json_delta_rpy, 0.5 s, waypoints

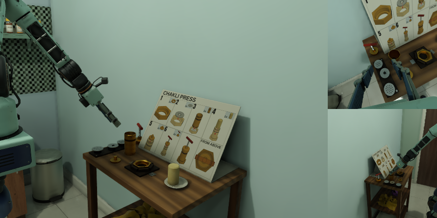R 527 160 148, 59 -16 -79, -26 -96 0, 66. Base. Camera -136 -780 501, 70 67 -25, 70 -72 4

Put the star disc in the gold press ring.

{"arm": {"position": {"x": -11.9, "y": 9.8, "z": -19.3}, "rotation": {"roll": -0.1, "pitch": 1.8, "yaw": -1.8}}}
